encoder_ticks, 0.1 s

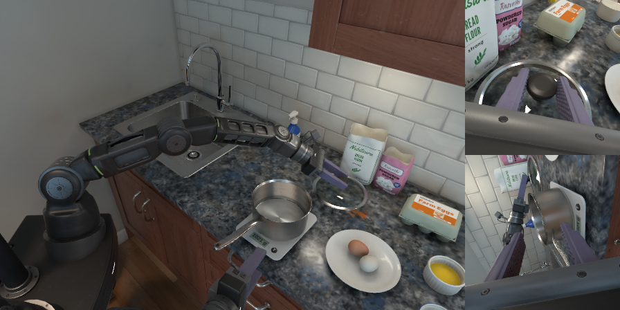R joints 70 62 80 123 -44 12 48, 564 -30 1062, 51 82 -28, -14 -23 -96, 52. L joints 11 65 -16 39 61 33 99, 879 315 994, 83 -28 -49, -33 -94 0, 40. Torso joints 582. Camera 504 -434 1687, 1 79 -61, 100 -2 -1
2844,2759,2962,3447,1549,2182,2592,52,2175,2785,1866,2496,2747,2426,3170,40,582

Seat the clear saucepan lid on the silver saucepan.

2844,2759,2962,3447,1549,2182,2592,52,2138,2680,1861,2611,2736,2415,3172,1,582
